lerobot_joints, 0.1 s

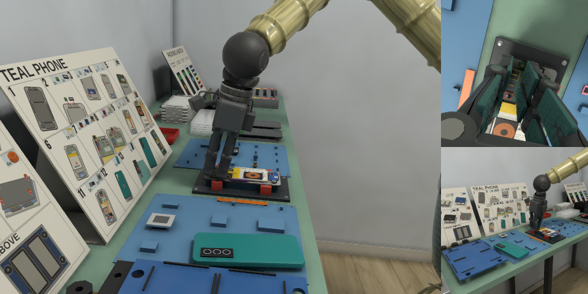R joints 134 0 60 101 -57 -56 62, 626 241 49, 18 7 -98, 36 -93 0, 15. Torso joints 442. Camera 309 859 338, 42 -84 -34, -89 -46 4
{"j1.pos": 133.8, "j2.pos": 0.0, "j3.pos": 60.3, "j4.pos": 100.8, "j5.pos": -57.1, "j6.pos": -55.6, "j7.pos": 61.5, "grip.pos": 14, "t1.pos": 442.4}

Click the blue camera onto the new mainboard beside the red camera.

{"j1.pos": 133.9, "j2.pos": 0.1, "j3.pos": 60.3, "j4.pos": 100.7, "j5.pos": -56.9, "j6.pos": -55.7, "j7.pos": 61.4, "grip.pos": 21, "t1.pos": 442.4}
